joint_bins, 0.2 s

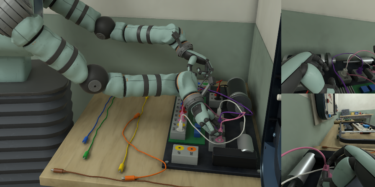R joints 46 -4 13 48 -39 -91 172, 626 -310 903, 68 -32 -66, -40 -91 3, 6, tips 14 24 92, 16 47 94, 5 38 52. L joints 55 13 -31 56 78 -50 47, 620 -42 981, -13 -76 -63, -99 11 7, 12, tips 14 -23 91, 14 -57 92, 5 -36 62. Torso joints 331. Base. Camera 282 -1313 1484, 9 91 -40, 100 -10 1

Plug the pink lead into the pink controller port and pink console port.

129 123 142 124 109 138 128 0 130 134 121 130 124 119 128 127 129 128 128 128 128 128 128 128 37 128 128 128 128 128 128 128 128 128 128 128 128 128
